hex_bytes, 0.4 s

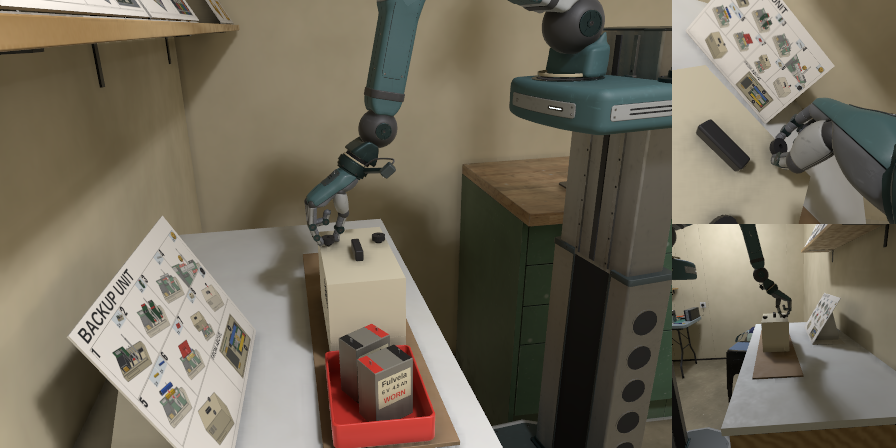R -36 400 1009, 0 100 0, -97 -1 -24, 8, tips 10 30 124, 19 63 125, 7 45 69. Camera 587, -2 35 94, 100 5 0

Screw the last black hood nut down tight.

800800800800800800DA17E272082D7D28DD832800800800
